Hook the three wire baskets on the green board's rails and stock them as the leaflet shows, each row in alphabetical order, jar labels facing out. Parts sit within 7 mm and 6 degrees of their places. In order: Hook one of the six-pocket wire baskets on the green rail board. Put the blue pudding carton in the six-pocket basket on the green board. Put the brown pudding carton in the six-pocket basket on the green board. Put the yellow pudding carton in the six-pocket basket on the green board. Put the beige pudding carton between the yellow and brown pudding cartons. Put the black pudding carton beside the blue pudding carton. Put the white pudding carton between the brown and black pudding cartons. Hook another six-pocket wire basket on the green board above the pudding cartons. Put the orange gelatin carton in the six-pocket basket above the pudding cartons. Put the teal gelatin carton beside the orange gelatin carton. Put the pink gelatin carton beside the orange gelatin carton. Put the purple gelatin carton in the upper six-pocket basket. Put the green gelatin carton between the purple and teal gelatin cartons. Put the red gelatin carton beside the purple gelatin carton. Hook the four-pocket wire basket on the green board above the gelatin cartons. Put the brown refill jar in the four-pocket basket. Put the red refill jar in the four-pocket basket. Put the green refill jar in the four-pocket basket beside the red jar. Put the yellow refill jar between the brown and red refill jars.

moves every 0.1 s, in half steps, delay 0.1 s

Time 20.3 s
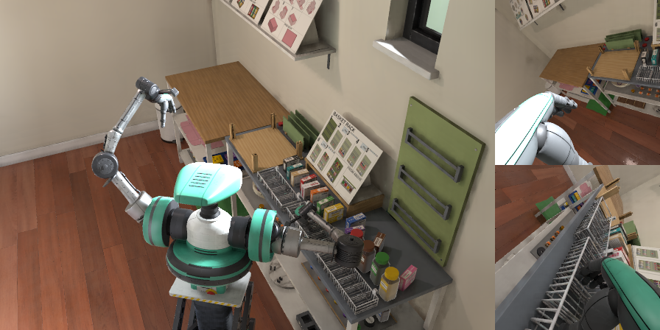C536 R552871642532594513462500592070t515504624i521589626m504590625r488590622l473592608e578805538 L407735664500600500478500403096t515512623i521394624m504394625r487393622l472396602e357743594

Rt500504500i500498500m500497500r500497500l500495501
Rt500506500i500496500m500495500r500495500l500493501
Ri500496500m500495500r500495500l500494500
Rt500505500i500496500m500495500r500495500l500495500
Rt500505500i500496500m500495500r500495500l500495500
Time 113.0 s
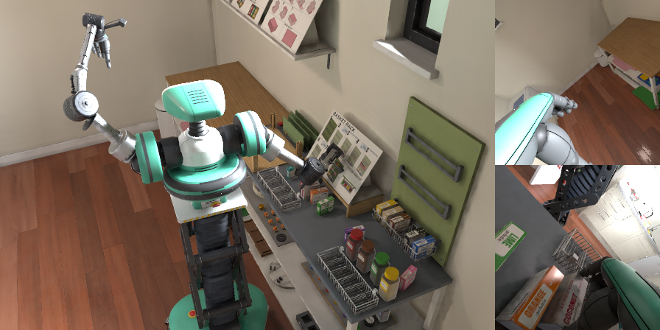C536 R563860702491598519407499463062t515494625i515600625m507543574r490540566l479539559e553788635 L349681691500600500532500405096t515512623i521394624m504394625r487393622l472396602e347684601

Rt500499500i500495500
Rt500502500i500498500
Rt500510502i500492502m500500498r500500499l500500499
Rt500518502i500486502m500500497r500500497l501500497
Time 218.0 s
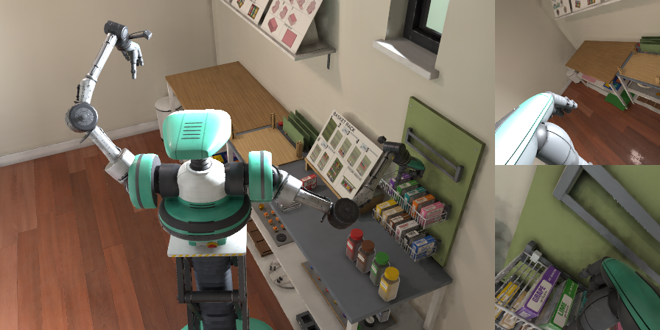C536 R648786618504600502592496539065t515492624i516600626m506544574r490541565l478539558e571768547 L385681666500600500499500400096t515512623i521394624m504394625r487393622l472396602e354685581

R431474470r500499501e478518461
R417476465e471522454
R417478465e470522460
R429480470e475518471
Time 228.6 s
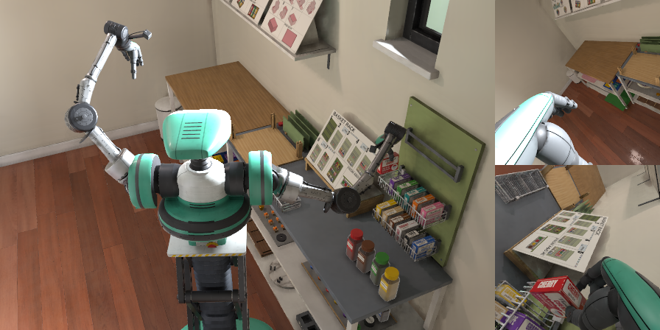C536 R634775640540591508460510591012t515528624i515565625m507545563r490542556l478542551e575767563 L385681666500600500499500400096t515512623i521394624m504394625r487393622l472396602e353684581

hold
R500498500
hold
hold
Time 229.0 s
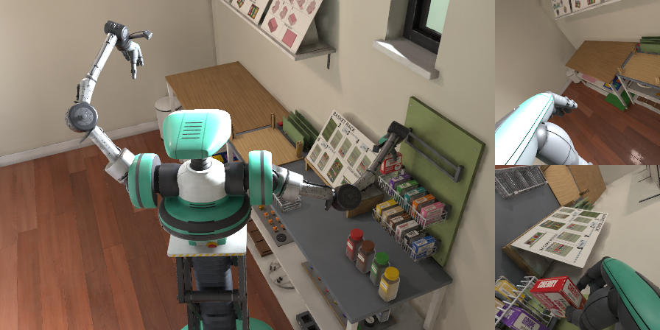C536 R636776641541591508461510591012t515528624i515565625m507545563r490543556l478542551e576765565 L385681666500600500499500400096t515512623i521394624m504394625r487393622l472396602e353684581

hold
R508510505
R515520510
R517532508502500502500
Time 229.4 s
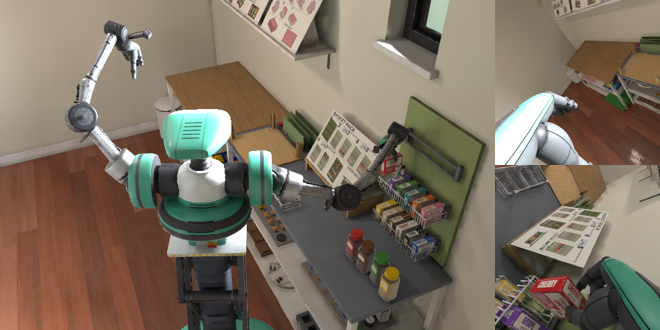C536 R637777641541591508461510591012t515528624i515565625m507545563r490542556l478542551e576765565 L385681666500600500499500400096t515512623i521394624m504394625r487393622l472396602e353684581

R511542505e500504498
R506550503e497510490
R502550500e493520491
R500544498e493522493
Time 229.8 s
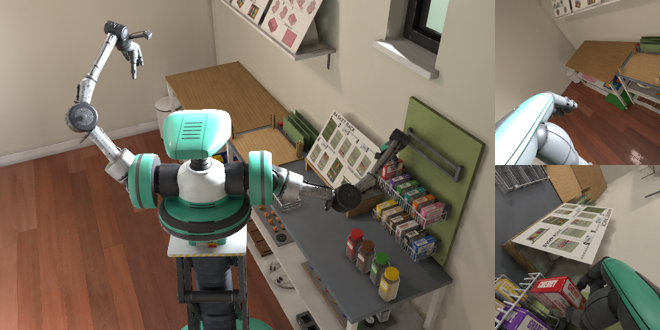C536 R639787643540591508461509591012t515528624i515565625m507545563r490543556l478542551e576765564 L385681666500600500499500400096t515512623i521394624m504394625r487393622l472396602e354685581

R498538500500498498500t500516495e493518493
R498530500
R500520500
R500512500
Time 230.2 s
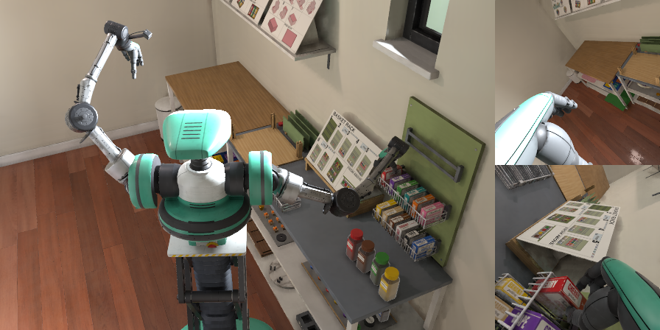C536 R639794643541591508460510591012t515528624i515565625m507545563r490543556l478542551e574769563 L385681666500600500499500400096t515512623i521394624m504394625r487393622l472396602e354684581

hold
hold
R498498498t500512497i502487496
Rt500504499i501495499
Rt500499500i500501500
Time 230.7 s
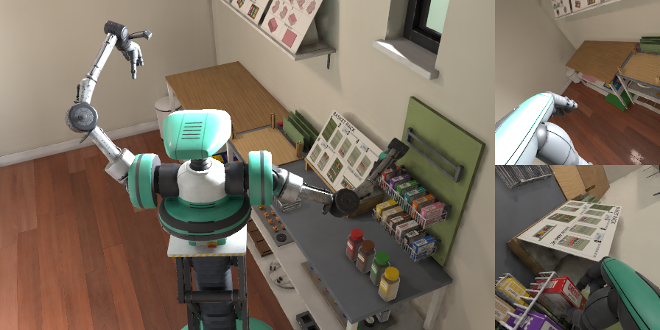C536 R639796643541591508460510591012t514528624i515565625m507545563r490542556l478542551e574770563 L385681666500600500499500400096t515512623i521394624m504394625r487393622l472396602e354685581

Rt500499500
Rt500499500i500502500
Rt500498500i500502500
Rt500494500i500506500m500499502r500499501l500499501
Rt501493500i500507500m500499505r500497503l501498503
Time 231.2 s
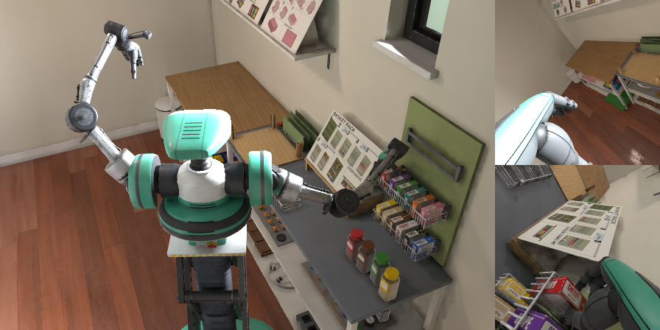C536 R639795643541591508460510591017t514525624i515568626m507545563r490542556l478541551e574770563 L385681666500600500499500400096t515512623i521394624m504394625r487393622l472396602e354685581

Ri500505500m500498507r500498506l501498505
Rm500499507l500499503
R500498500m500500506r500500503l500500502
R500484502r500500502l500500502
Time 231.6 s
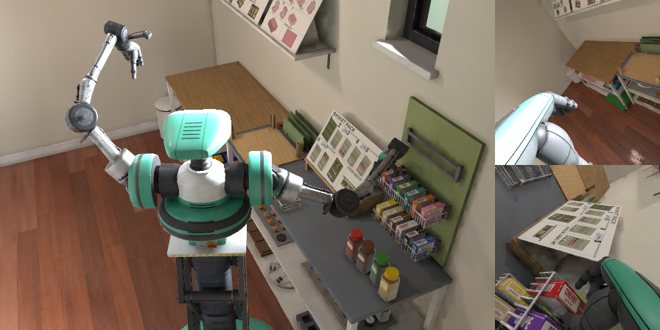C536 R639795643541591508460510591025t515518624i515574626m507543571r490540562l478539555e574770563 L385681666500600500499500400096t515512623i521394624m504394625r487393622l472396602e354685581

R498466502r500500502
R492456497r500500502
R481454492r500500502l500500502
R459462485t500501501r500500502
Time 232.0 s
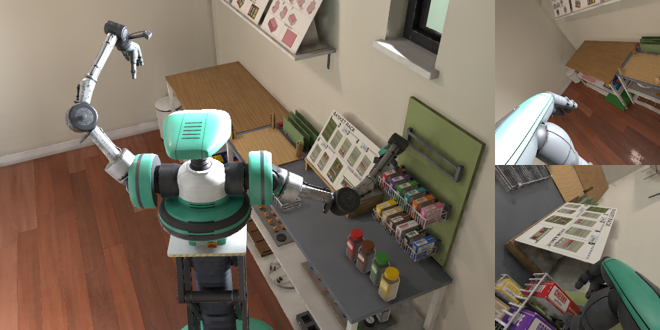C536 R638788642541591509460510591026t515518624i515574626m507544574r490540564l478539557e575768563 L385681666500600500499500400096t515512623i521394624m504394625r487393622l472396602e354685581

R438472475
R423476465t500501500l501500501
R418474463e476538461
R423476467e480528466
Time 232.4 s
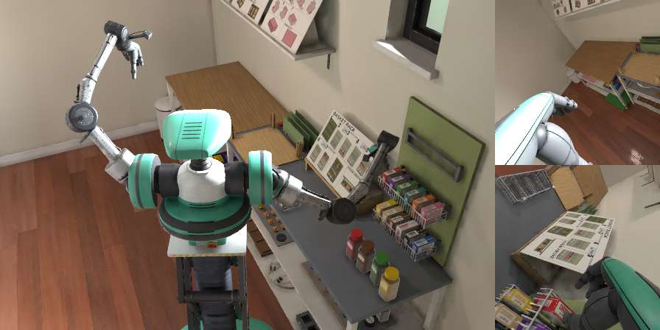C536 R625782636541591509460509591025t515519625i515574626m507544574r490540566l479539559e571775558 L385681666500600500499500400096t515512623i521394624m504394625r487393622l472396602e354685581

R438482475
R465490486
hold
hold
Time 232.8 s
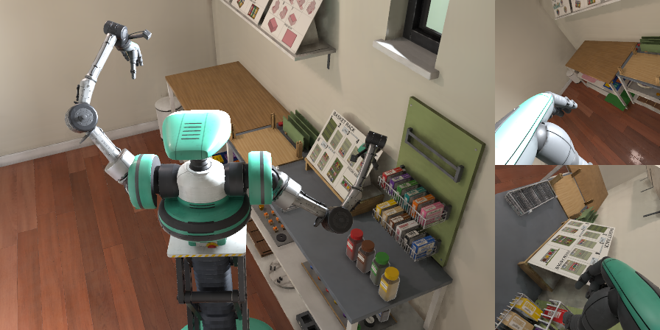C536 R614779632542591509460510591025t515519624i515574626m507544574r490540566l479539559e568780552 L385681666500600500499500400096t515512623i521394624m504394625r487393622l472396602e354685581

R500502500500500502500
R500500500
Rt500497501i500505501m499500505r500500501
Rt500487502i502515502m499503521r499499514l500499504
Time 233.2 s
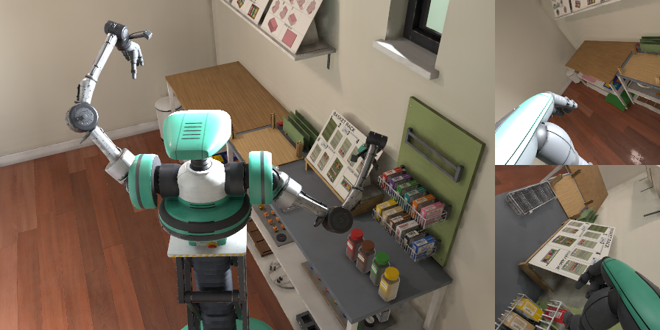C536 R614779632541591508460509591025t515519624i515575626m507543574r490540566l479539559e568780552 L385681666500600500499500400096t515512623i521394624m504394625r487393622l472396602e354685581

Rt500477501i503523500m497523542r498511539l500500526
Rt500474498i505523498m498555544r495545552l497523546
Rt500482497i504516497m499552527r498561538l492559538
Ri503508498m501534507r500548514l493558516
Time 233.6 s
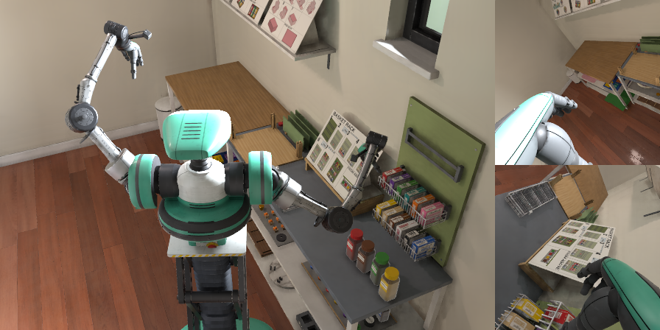C536 R614779632541591508460509591082t515493625i519601626m503581624r487566617l478550600e568780553 L385681666500600500499500400096t515512623i521394624m504394625r487393622l472396602e354685581

Rm500516499r501526500l497535498
Rr500511499l500513495
Rr500506499l500507497
Rl500505497
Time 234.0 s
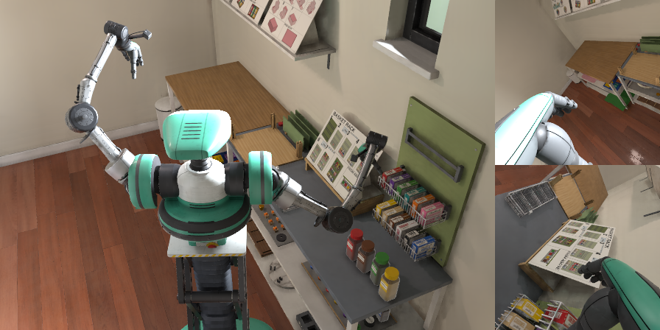C536 R614779632541591509460509591096t515488623i521606624m504605625r487605622l473599605e568780553 L385681666500600500499500400096t515512623i521394624m504394625r487393622l472396602e354685581

R498502502t500503501i500497501m500496500r500498500l499502499
R485510512t500506502i500499501m500498501r500496500
R469522525t500510503i500497501m500498501
R453534539502500502500t500501500m500499500
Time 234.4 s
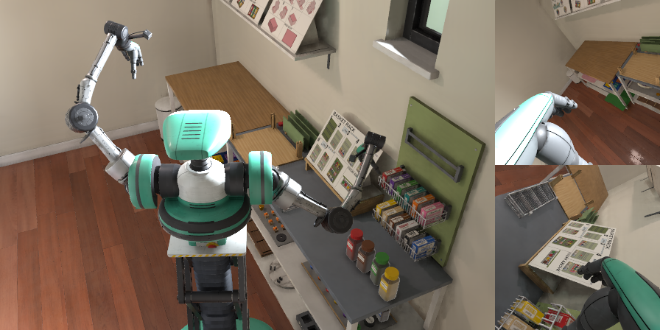C536 R612781634541591508460509591096t515492624i521604625m504604626r488603622l472600604e567780552 L385681666500600500499500400096t515512623i521394624m504394625r487393622l472396602e354685581

R442544550
R433550557502500502500
R429554560502500502500
R427554562
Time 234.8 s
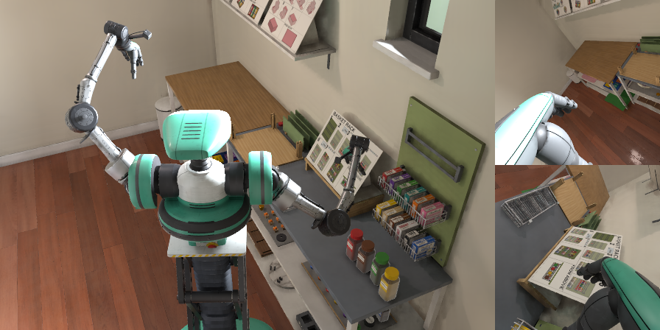C536 R599790644539592509460508591095t515492624i521601626m504602625r488602622l472600604e565783552 L385681666500600500499500400096t515512623i521394624m504394625r487393622l472396602e354685581

R429556562502500502500
R428556564504500504500
R426554564
R426554564
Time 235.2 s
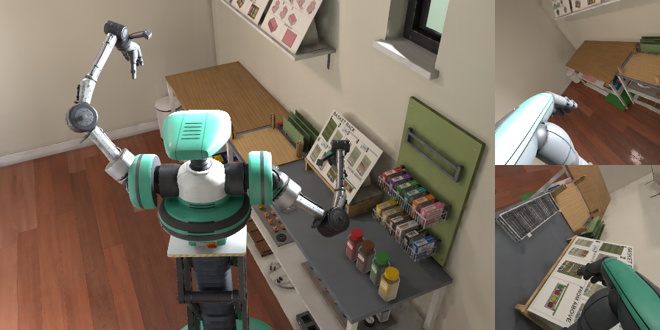C536 R584802658537592509460507592095t515492624i521601626m504602625r488602622l472600604e565785555 L385681666500600500499500400096t515512623i521394624m504394625r487393622l472396602e354685581

R428556564504500502500
R428556564
R429554562504498504500
R429554562
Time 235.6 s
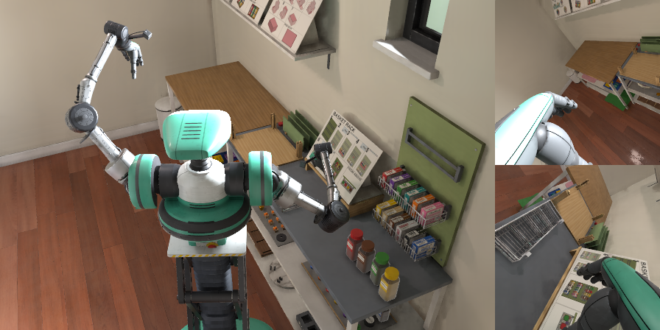C536 R568814672537593510460506592095t515492624i521601626m504602625r488602622l472600604e566785562 L385681666500600500499500400096t515512623i521394624m504394625r487393622l472396602e354685581

R428556564
R428556564504500502500
R428556564
R428556564502500502500
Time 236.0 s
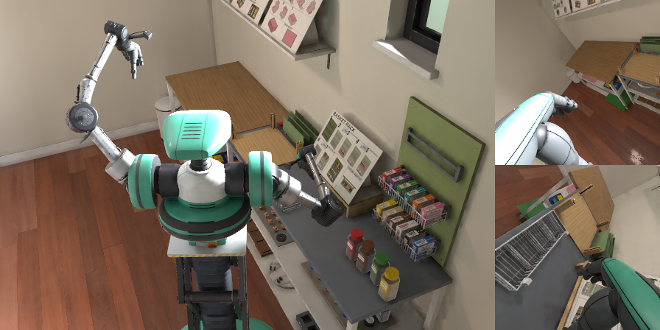C536 R553826685535593511460504592095t515492624i521601626m504602625r488602622l472600604e563789575 L385681666500600500499500400096t515512623i521394624m504394625r487393622l472396602e354685581

R426554564502500502500
R427554562504500504500
R429556562
R431556563
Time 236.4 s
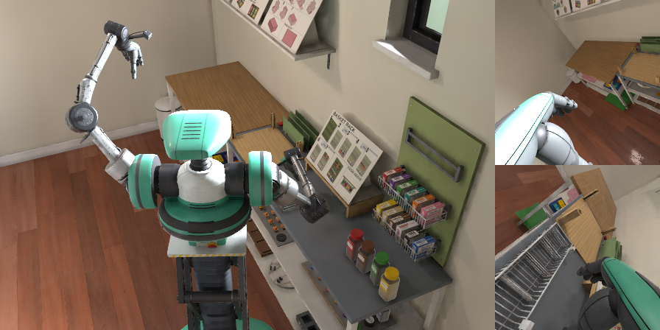C536 R537838699533594512460502592095t515492624i521601626m504602625r488602622l472600604e553797588 L385681666500600500499500400096t515512623i521394624m504394625r487393622l472396602e354685581

R429556562502500502500
R431554559
R438548553504500502500
R451538543
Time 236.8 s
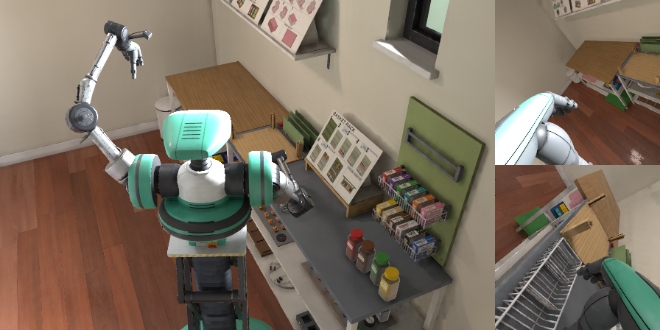C536 R522850712532594512460502592095t515492624i521601626m504602625r488602622l472600604e539802601 L385681666500600500499500400096t515512623i521394624m504394625r487393622l472396602e354685581

R464528530
R480516516
hold
R502500500
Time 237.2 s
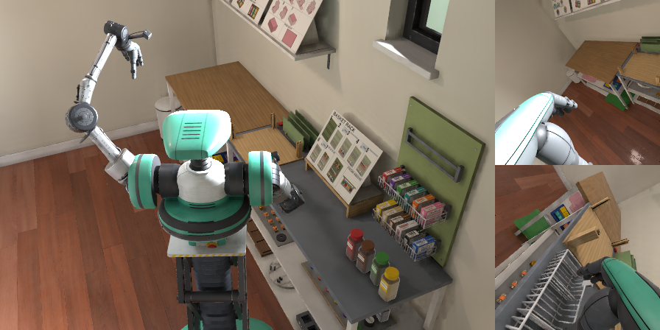C536 R515855717531594513460501592095t515492624i521601626m504602625r488602622l472600604e530802607 L385681666500600500499500400096t515512623i521394624m504394625r487393622l472396602e354685581

hold
hold
hold
R502514500
R502530500
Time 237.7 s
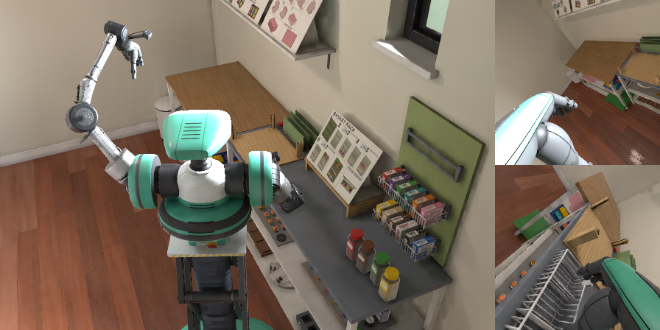C536 R515855717531594513460500592095t515492624i521601626m504602625r488602622l472600604e530802607 L385681666500600500499500400096t515512623i521394624m504394625r487393622l472396602e354685581

R502542500
R502546500
R502544498502502498500
R502538498
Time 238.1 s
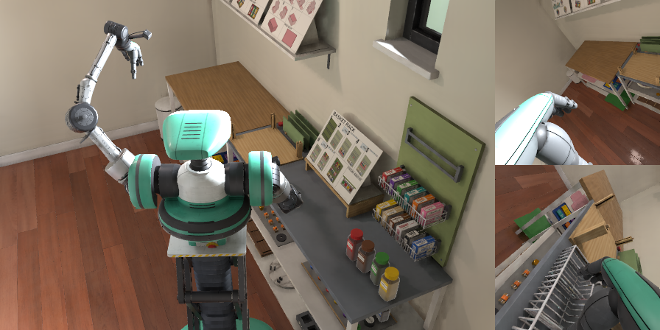C536 R516863718531594513460500592095t515492624i521601626m504602625r488602622l472600604e528802608 L385681666500600500499500400096t515512623i521394624m504394625r487393622l472396602e354685581

R500530500
R502522500
R502512500
hold
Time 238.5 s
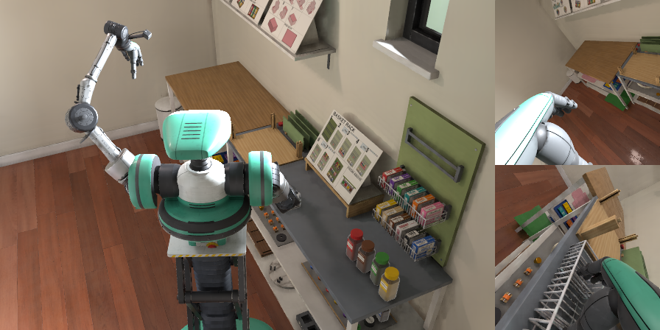C536 R516869718532594514461500592095t515492624i521601626m504602625r488602622l472600604e526803609 L385681666500600500499500400096t515512623i521394624m504394625r487393622l472396602e354685581

hold
R500500498
Rt500504501m500497500r500497500l500497501
Rt500507501i500498500m500495500r500495500l500495502
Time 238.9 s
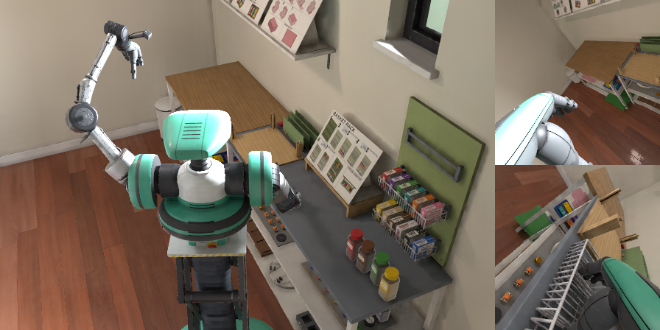C536 R516870717532594514461500592095t515492624i521601626m504602625r488602622l472600605e526803609 L385681666500600500499500400096t515512623i521394624m504394625r487393622l472396602e354685581

Rt500506500i500498500m500495500r500495500l500495502
Ri500499499m500495500r500495500l500494502
Rt500503499i500507498m500495500r500495500l500494501
Rt500505500m500495500r500495500l499496500
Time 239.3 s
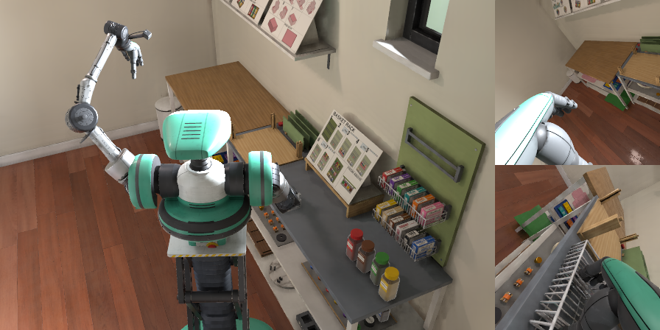C536 R516870718532594514461500592082t515499624i521596627m504596625r488596622l473588610e526803609 L385681666500600500499500400096t515512623i521394624m504394625r487393622l472396602e354685581

Rt500506500m500495500r500495500l499500499
Rt500501500m500495500r500495500l499502499
Rt500502500m500499500r500501500l499505498
Rt500515501i500493502m500497500l499511497
Rt501530498i500486503m500494499
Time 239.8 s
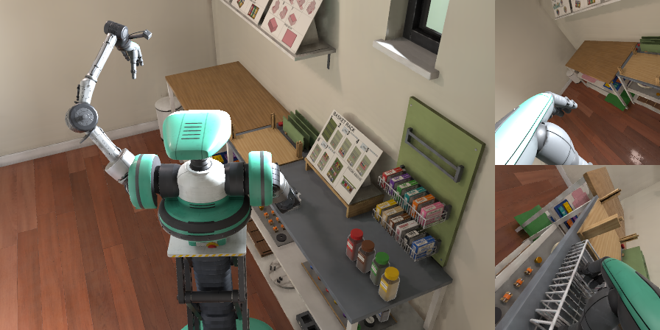C536 R517870717532594514461500592082t516501624i521604625m504591625r488591622l473583611e526803609 L385681666500600500499500400096t515512623i521394624m504394625r487393622l472396602e354685581

Rt502539495i500481504m500489499r500497500l499508497
Rt501534495m501485499r500493500
Rt501535494i499484502m501482498l500501500
R500496500m500483498r500493500
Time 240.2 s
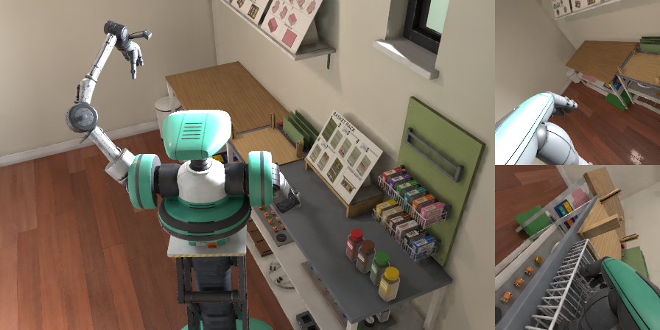C536 R517870717532594514461500592074t516507625i521598627m504593625r487592621l473591609e526803609 L385681666500600500499500400096t515512623i521394624m504394625r487393622l472396602e354685581

R502482498r501493500
R506462497i500488501
R522442484r501497501
R538432468r500502501
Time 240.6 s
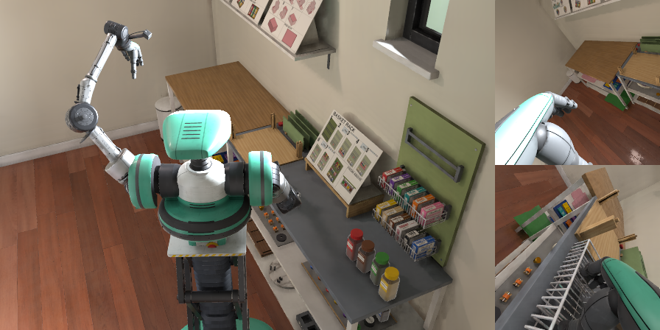C536 R517867717532594514461500592072t517507625i520595627m504593625r487589621l472593608e528803607 L385681666500600500499500400096t515512623i521394624m504394625r487393622l472396602e354685581

R553428454
R562428447
R569428441t499535493i501486502m500482498r501500500
R569430441
